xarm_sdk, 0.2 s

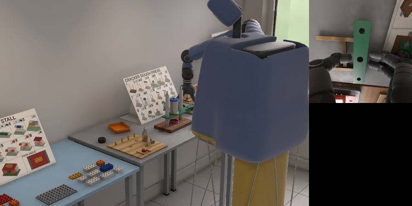R 790 -449 751, -1 0 -100, 98 21 -1, 43, tips 0 -33 159, 15 32 160, -15 32 160. Base. Camera -1339 1729 1815, 71 -63 -32, -66 -75 0
arm.set_servo_cartesian([789.8, -449.4, 751.2, -179.3, -0.1, 101.9])
arm.set_gripper_position(238)
arm.move_thumb(0.0, -33.4, 158.5)
arm.move_index(15.2, 31.7, 159.8)
arm.move_middle(-15.2, 31.5, 160.2)
base.move(0.0, 0.0, 0.0)

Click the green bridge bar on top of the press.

arm.set_servo_cartesian([789.6, -449.2, 750.9, -179.3, -0.1, 101.9])
arm.set_gripper_position(176)
arm.move_thumb(0.0, -26.4, 158.5)
arm.move_index(15.2, 26.8, 159.8)
arm.move_middle(-15.2, 26.5, 160.2)
base.move(0.1, 0.0, 0.0)
